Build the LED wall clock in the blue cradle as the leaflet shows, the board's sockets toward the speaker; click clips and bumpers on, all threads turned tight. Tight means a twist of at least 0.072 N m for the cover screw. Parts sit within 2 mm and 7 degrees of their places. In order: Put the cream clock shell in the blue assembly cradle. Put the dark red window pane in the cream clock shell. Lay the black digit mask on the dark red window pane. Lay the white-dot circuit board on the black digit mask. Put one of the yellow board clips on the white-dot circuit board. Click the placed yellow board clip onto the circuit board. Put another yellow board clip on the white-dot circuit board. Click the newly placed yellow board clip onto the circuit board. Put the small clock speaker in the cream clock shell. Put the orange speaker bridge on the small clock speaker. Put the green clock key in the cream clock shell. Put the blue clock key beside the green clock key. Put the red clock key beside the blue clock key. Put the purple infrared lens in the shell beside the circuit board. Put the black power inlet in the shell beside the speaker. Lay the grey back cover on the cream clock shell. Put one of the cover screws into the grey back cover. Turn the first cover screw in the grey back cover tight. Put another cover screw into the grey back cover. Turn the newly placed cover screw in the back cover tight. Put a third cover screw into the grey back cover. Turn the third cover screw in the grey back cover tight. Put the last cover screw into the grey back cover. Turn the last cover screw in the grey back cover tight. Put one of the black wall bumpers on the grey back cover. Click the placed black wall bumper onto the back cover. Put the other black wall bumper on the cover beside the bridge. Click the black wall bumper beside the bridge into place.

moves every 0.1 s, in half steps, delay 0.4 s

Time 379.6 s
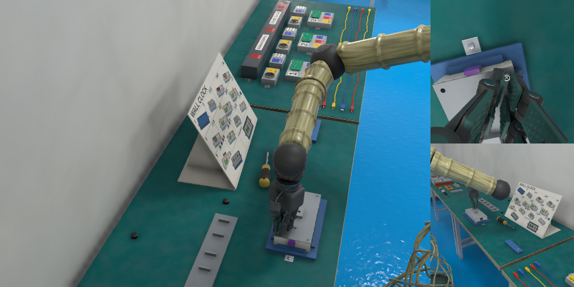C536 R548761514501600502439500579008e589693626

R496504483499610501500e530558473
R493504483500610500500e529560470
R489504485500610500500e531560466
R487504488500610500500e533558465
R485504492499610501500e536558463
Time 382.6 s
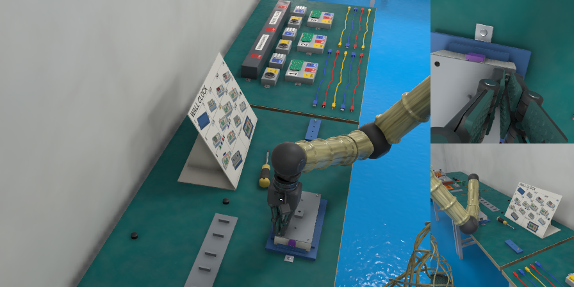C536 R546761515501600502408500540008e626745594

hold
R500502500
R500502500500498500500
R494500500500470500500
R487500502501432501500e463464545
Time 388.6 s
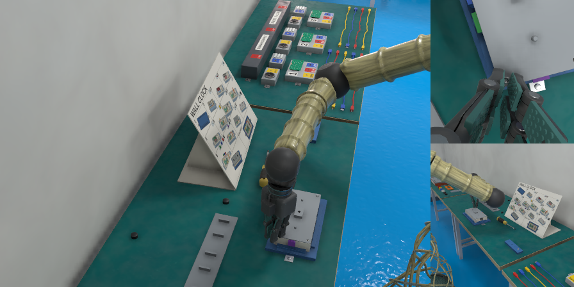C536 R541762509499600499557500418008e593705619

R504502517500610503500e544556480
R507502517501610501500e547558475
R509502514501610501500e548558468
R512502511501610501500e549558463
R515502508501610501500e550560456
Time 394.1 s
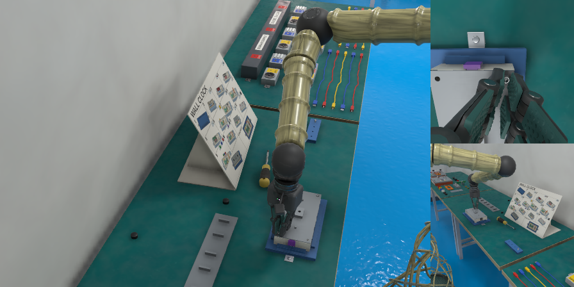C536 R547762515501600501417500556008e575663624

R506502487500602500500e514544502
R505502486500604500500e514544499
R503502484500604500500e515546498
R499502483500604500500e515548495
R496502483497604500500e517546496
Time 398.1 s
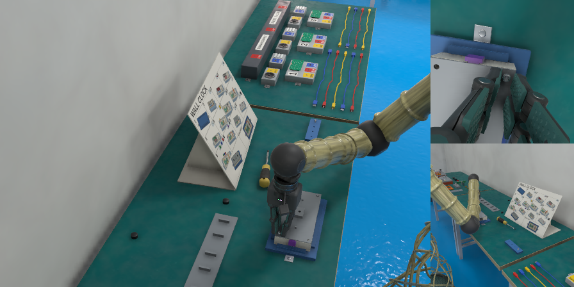C536 R546761515501600502409500541016e624744596

R483498495500388500500e449438548
R485500492500388500500e450438541
R487500488499388499500e451438534
R488498487499390499500e453440528
R492498485500390500500e456442525
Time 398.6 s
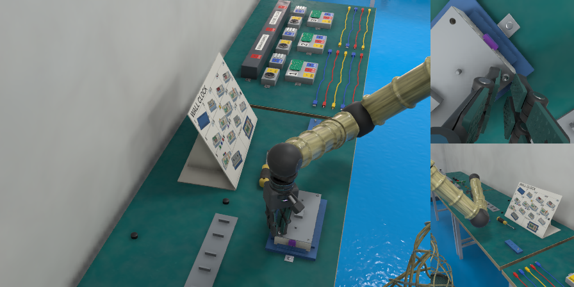C536 R543761515499600502407500464016e614734607

R496498483500390500500e459444519
R499498483499390499500e461448516
R502498483499390499500e464448513
R506498484500390500500e465450512
R509498487500392500500e469450510
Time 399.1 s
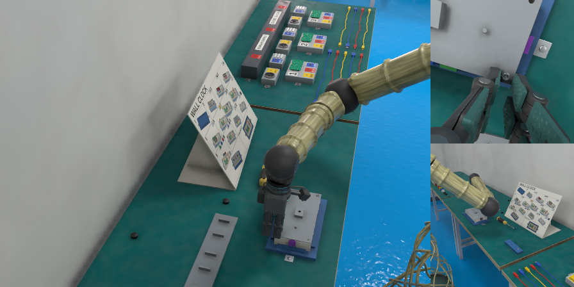C536 R540761512498600501473500404016e601717616

R512500489500392497500e472452510
R514498491499392499500e474452509
R514498494500390500500e475454510
R515498498500390500500e476454508
R516498501500392500500e478452510
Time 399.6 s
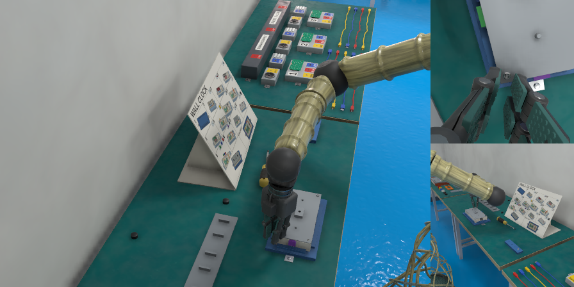C536 R542761508498600499576501435016e592703619

R516500503500392500500e479452508
R513500506501392499500e482456508
R510498509501392499500e482454508
R509498511499392499500e484452509
R508498512500394500500e485454508
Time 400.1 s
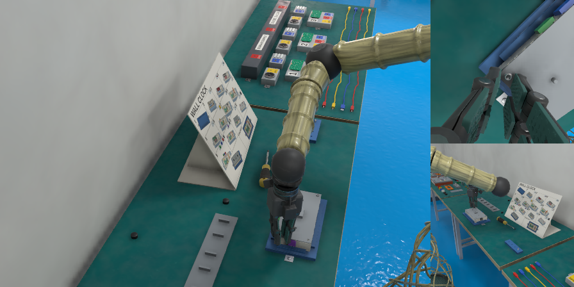C536 R546761507500600498595501532016e585690622

R505500515501396499500e485456505
R502500515501396499500e486456504
R498498514500396500500e487458502
R495498514500396500500e486456501
R494502513501400499500e486460498
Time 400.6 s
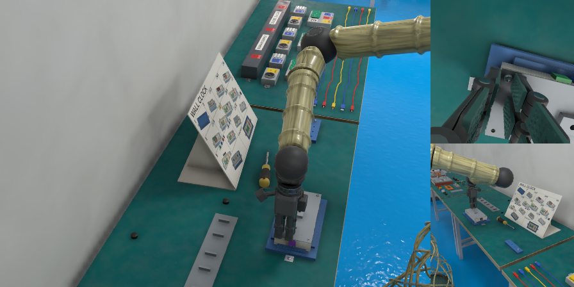C536 R549761510501600499532500595016e580678624

R491502510501406499484e487464496
R492502506500434500500e493476499
R497500503500472500500
R500500500
R500500500500502500500
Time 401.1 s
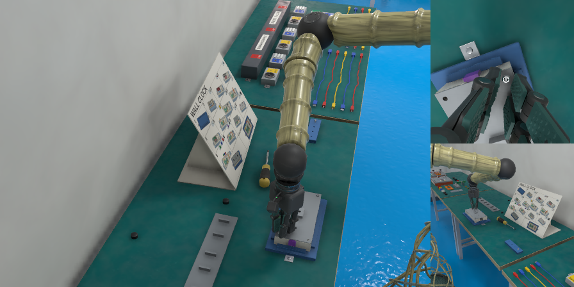C536 R548761514502600502433500575015e576666624

R504500496500530500500e504512501
R507500493500566500500e509526502
R508500488500590500500e511538502
R508500485500602500500e514544502
R506500484500604500500e516544501
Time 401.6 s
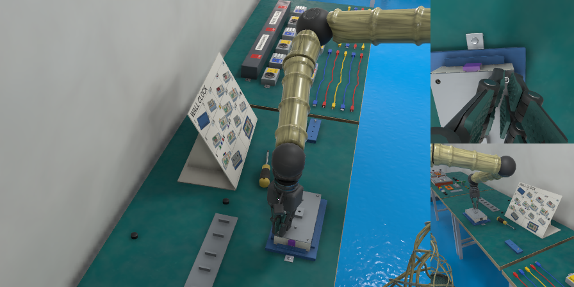C536 R547762515501600502421500561008e575663624

R503500484499604501500e515544498
R499502483499604501500e515546498
R496500483497604500500e515546495
R493500483497606500500e518548495
R491500484497608500500e519550493
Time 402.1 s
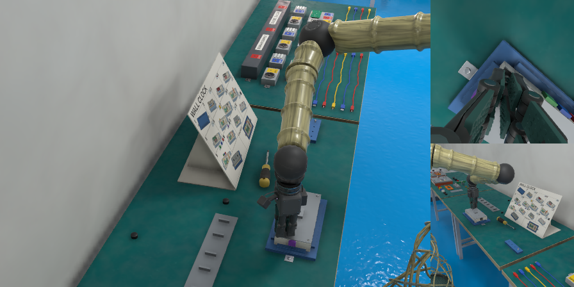C536 R549762511502600501498499600008e578672624

R488500487497608500500e519548493
R485500490499608501500e521550492
R484500491499610501500e522550490
R483502495499610501500e524548492
R483502498497608503500e525548493
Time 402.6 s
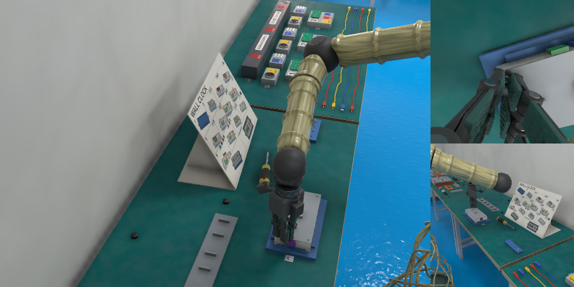C536 R547762508502600499577499563008e582685622

R483500501497608503500e528550493
R485500502499610501500e529550491
R486502506499610501500e531550490
R489502509500610503500e533552490
R489502512500610503500e536552489
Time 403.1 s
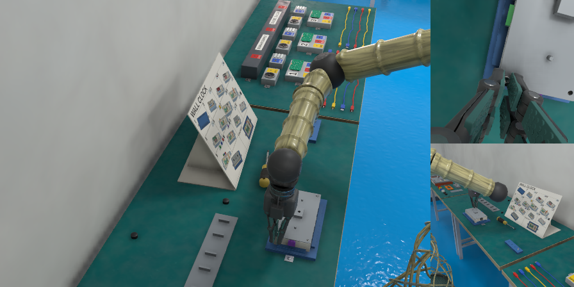C536 R543762508500600499590500457008e588697620

R494502513500610503500e538552488
R498502514500610503500e540554488
R501502517500610503500e543556485
R504502517500610503500e546556479
R508502515501610501500e547558475
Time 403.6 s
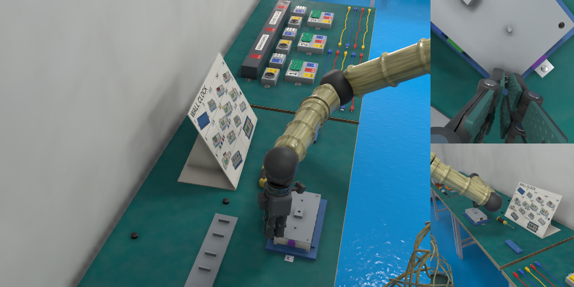C536 R541761511499600500509500400008e597711617

R511502512501610501500e548558468
R513502509501610501500e550560462
R516502506501610501500e553560453
R516502503503608500500e551558446
R516502501501600499500e549554445
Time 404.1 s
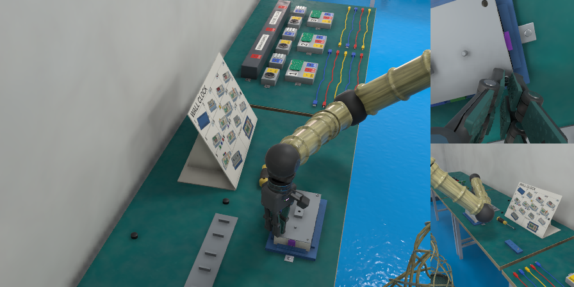C536 R542761515499600501419500442008e608726612

R513502501500578500500e538542454
R507502501501540501500e521522476
hold
hold
R503502503501498499510
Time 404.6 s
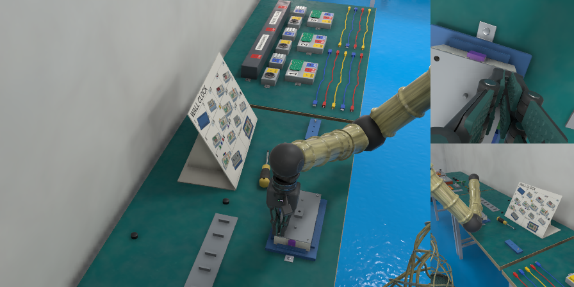C536 R546761515501600501406500535008e622742599

R503502503501498499508
hold
hold
R500504500501494499500
R494502500501466499500
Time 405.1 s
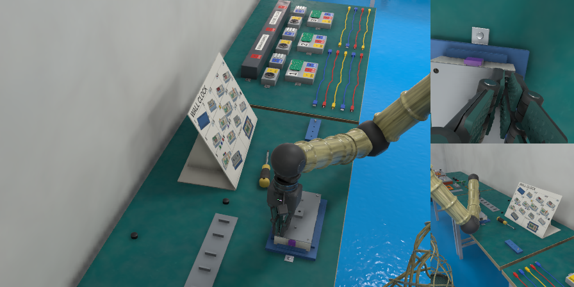C536 R546761515501600501411500545012e625744596

R490500502500430500500e464462543
R485500502500408500500e456450552
R484500499500398500500e451444552
R483500498500394500500e449442548
R486500495500394500500e451442542
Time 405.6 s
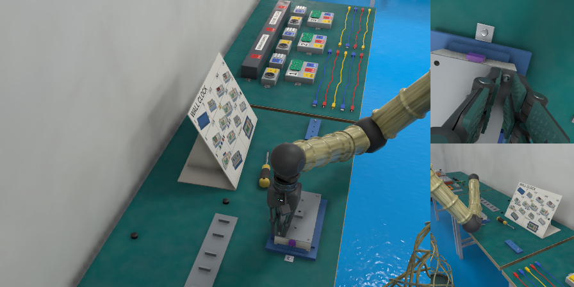C536 R546761515501600502404500529016e623743598

R485498492500394500500e452442535
R488498489500394500500e455442530
R491498486500394500500e457444524
R495498485499394499500e460446521
R498498485499396499500e461448516
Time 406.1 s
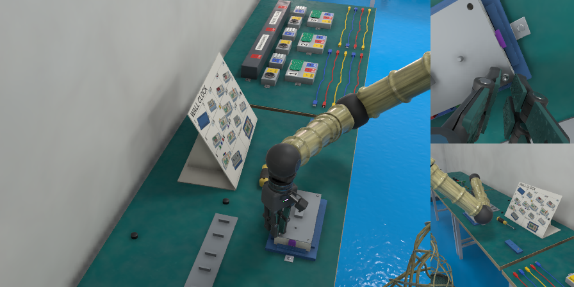C536 R542761515499600502420500440016e610728611

R498498485500398500500e464450513
R502500483500398500500e467452510
R506500484500396500500e468452509
R509498487499396499500e469454510
R509498490500398497500e472456510
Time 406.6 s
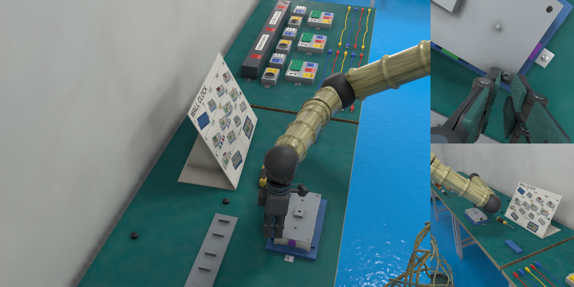C536 R540761511498600500507500400016e599713617

R511500494500404500500e475458507
R511502494500412500484e481464507
R508502497500444500500
R503502500500480500500
hold
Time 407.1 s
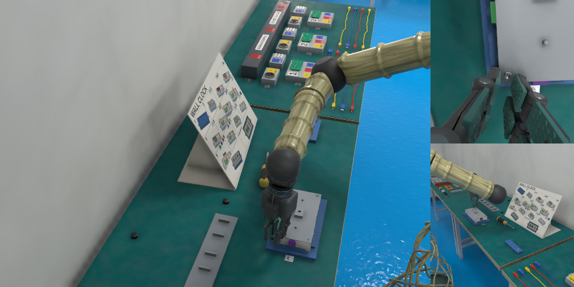C536 R542761507499600498586500449016e590701620

R499502501500506500500
R495502503500534500500e510516498
R490502505500570500500e518532495
R488502508500592500500e525542493
R488502511500602500500e528546493
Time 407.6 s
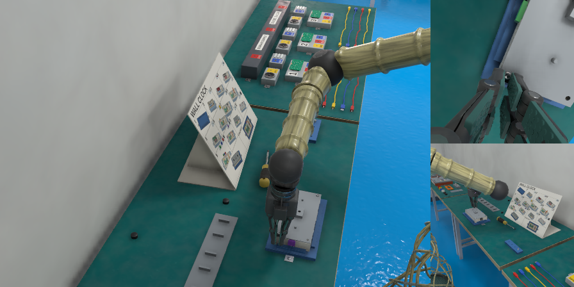C536 R544762507499600498598500480008e587695620

R491502513500606500500e531548493
R494502513499606501500e534550492
R497502516499604501500e535550491
R499502516500604500500e536550487
R504502514500606500500e539552484
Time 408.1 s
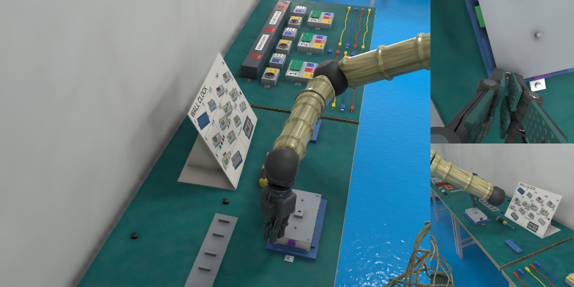C536 R541762509499600499560500420008e591703619

R506502514501606501500e539554481
R508502512501606501500e541556478
R510502509500604500500e544556472
R513502506500604500500e545556468
R514502505500606500500e547558462
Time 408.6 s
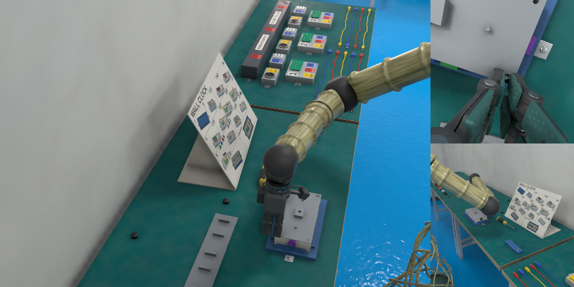C536 R540761513498600500466500406008e601716617

R516502503501606501500e548558455
R517502499501604501500e547554453
R515502498500600500500e521524479
R512504495500590500500e501500501
R508502497501556499500e497498503
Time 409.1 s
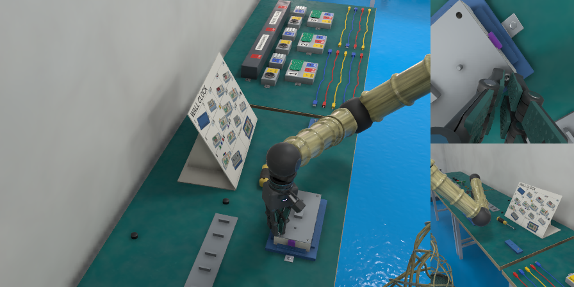C536 R543761516500600501403500476008e613731609

hold
R501502499500504500500
hold
hold
hold
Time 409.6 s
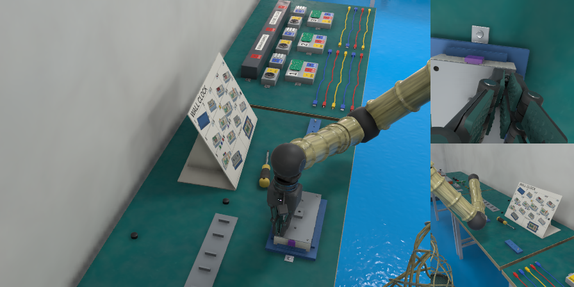C536 R546761515501600502411500546007e618737605

R501500499501498499510
R501500499501498499509
R500500500
R500502500500500500500
hold
hold
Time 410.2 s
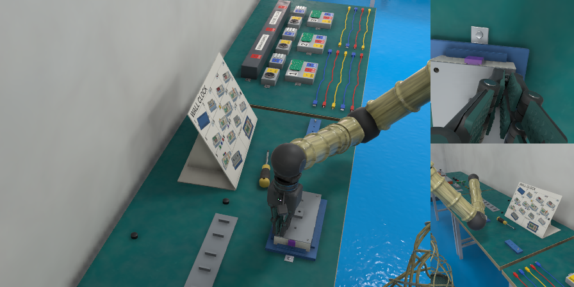C536 R547761515501600502411500546009e618737604

R500490500
R502478504500496500500
R507478522500486500500e491474537
R515486546500474500514e493456574
R524492581500454500500e512446607
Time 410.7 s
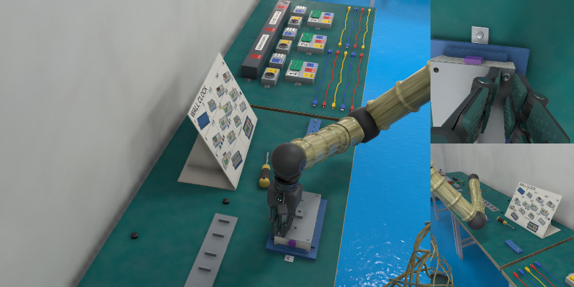C536 R546761515501600502411500546017e618737604

R532498609499438499500e535442623
R537498621499430499500e553436630
R538498625500428500500e561430627
R540498627500428500500e569424621
R540500627500426497500e573420613
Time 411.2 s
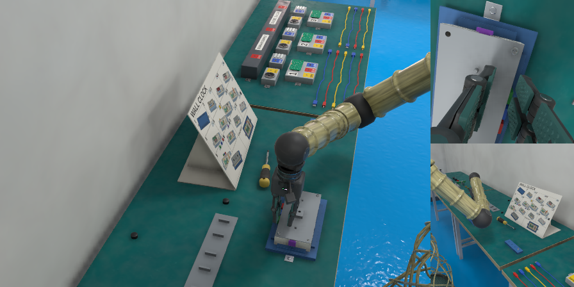C536 R549757522500600502406499533028e618729619

R538498625500426497500e577418603
R538498625500428500500e583416593
R540500624500428500500e590414585
R540498624501428499500e591412576
R538498622501426499500e590414564
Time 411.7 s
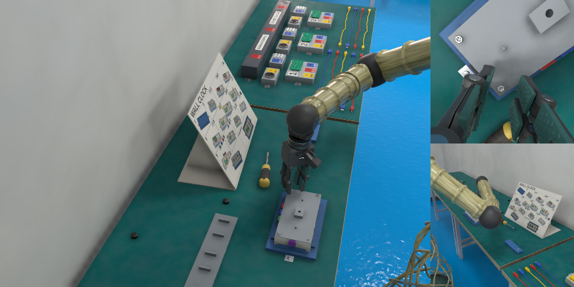C536 R560757559499600502408499461031e635710652

R538500622501426499500e590416556
R538500625501428499500e589418547
R538498625500428500500e587418537
R540498624500426500500e584422529
R541498622501426499500e579428522
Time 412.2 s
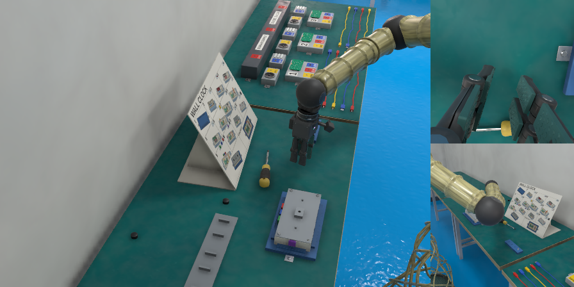C536 R571757593498600500454499411031e659686675

R538498622501426499500e572434516
R538502622501428499500e563438511
R537516618501430499500e556450507
R535528609500436500500e541466502
R526526579500452500500
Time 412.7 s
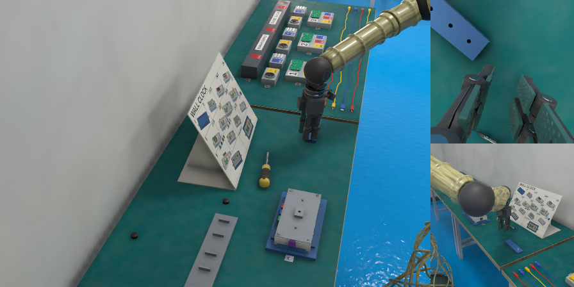C536 R581757627498600499521499402031e683664684

R516514549501470501500
R507504522503484500500
R503500505
hold
R498498496
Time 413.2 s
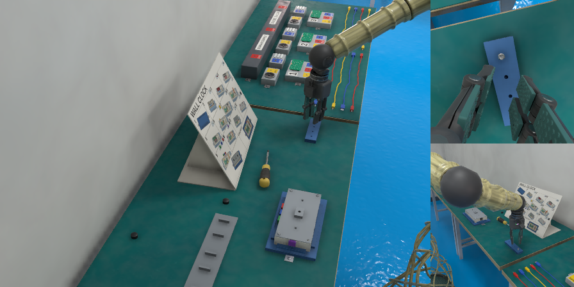C536 R590762657500600498572499431031e696652686

hold
hold
R500504497500500500488
R500510497
R499518499
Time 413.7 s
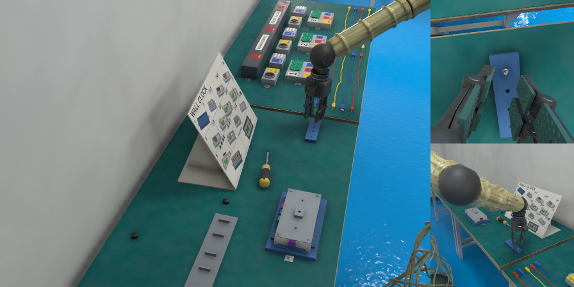C536 R591763660500600499577499436031e697652686

R500524500
R500520500
R501512499
R500506497
hold
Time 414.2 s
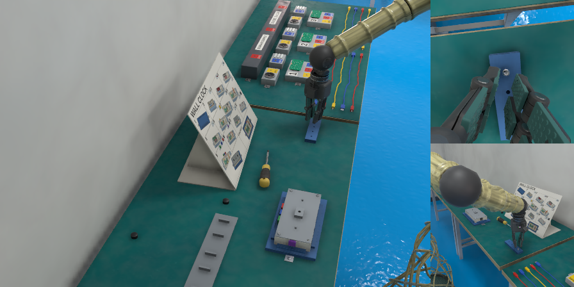C536 R591765659500600499577499436019e696653686

hold
R501498499500500500482
hold
hold
hold
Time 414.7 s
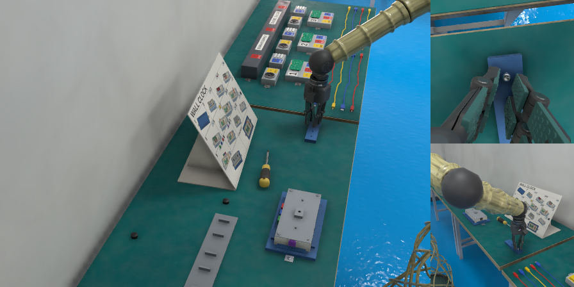C536 R591769660500600499577499436019e695654686

hold
hold
R500486497
R498468490500496500500
R494446468500480500500
R489434440500460500500
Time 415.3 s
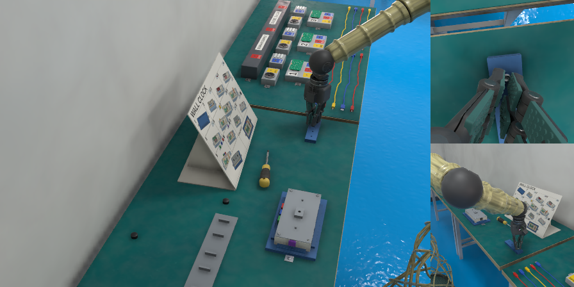C536 R591768660500600499577499436007e695654686

R483446405500438500500e482514500
R478468381500422500500e460538497
R477488370500414497500
R475496365500412497500
R477502364500412500500e424558489
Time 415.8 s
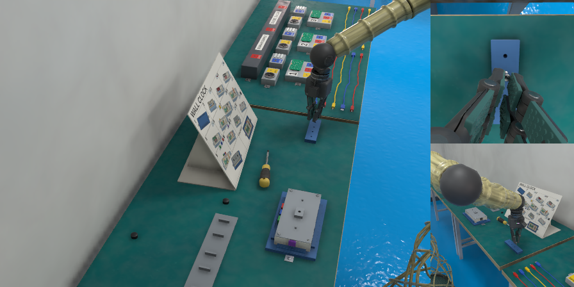C536 R590758653499600499586500449007e696651686

R477502364500414500500e415560484
R477500364499414499500e405560477
R475500365499412499500e402560472
R475500365497412500500e396556463
R477500367500414500500e388552457
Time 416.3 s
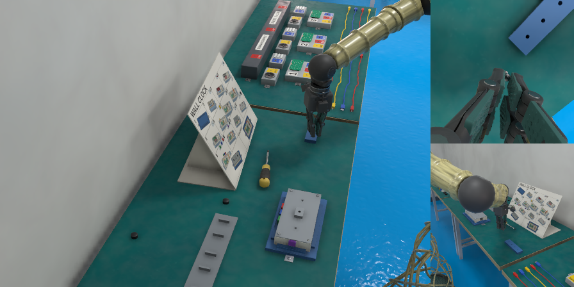C536 R584754619501600499597499525007e680664685

R477500367500412500500e382548449
R475500365500412500500e379542440
R475500365500412500500e377534433
R477500367500412500500e377528425
R478500368499414499500e379522419
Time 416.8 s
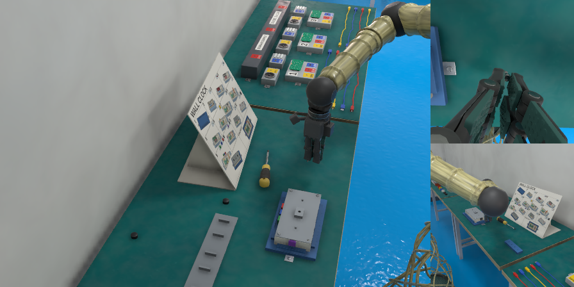C536 R578754582502600500547499588008e651679676

R477498367499414499500e382516410
R477498367500412500500e383506403
R477498370500414500500e389498399
R479498382499424499500e407494406
R485500403497436500500e429494421
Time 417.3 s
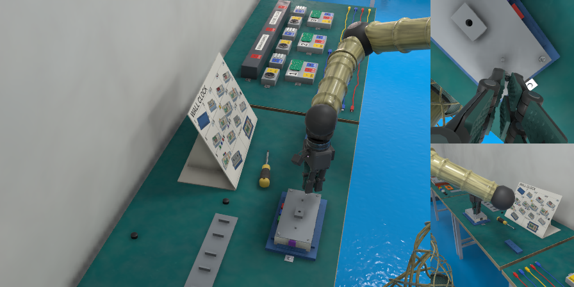C536 R572754546502600501465499594007e617689656

R491510441497460500500e459498450
R494514473499480501500e483502477
R498510493e498504493
hold
hold
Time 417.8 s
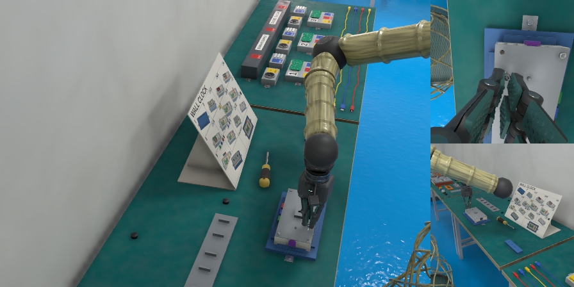C536 R567754516501600502413500550007e590688630

hold
R500502500
R500504500
R500506500
R500508500
R500508500
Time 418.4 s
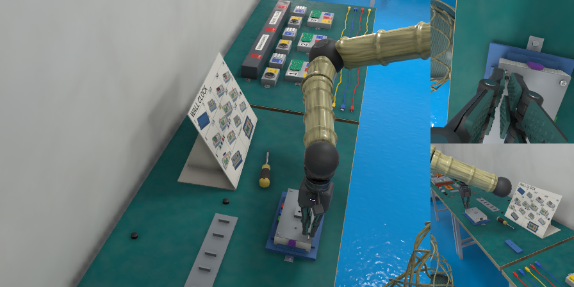C536 R566756510500600502407500537007e588689627

R500508500
R500506500
R500504500
R501502499
hold
